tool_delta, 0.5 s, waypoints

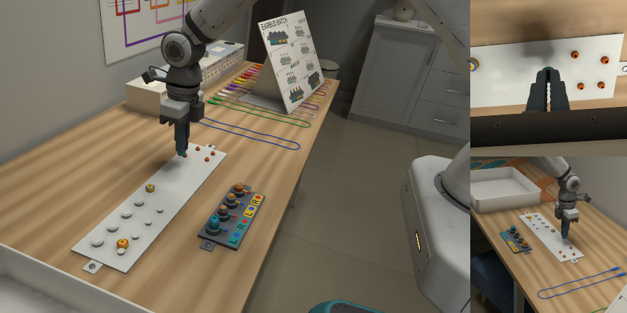R -83 404 686, 0 100 0, 37 0 93, 4. Base. Camera 464, 5 52 85, 100 -10 0

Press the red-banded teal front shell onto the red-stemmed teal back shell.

R375403481500500500496 B500500500
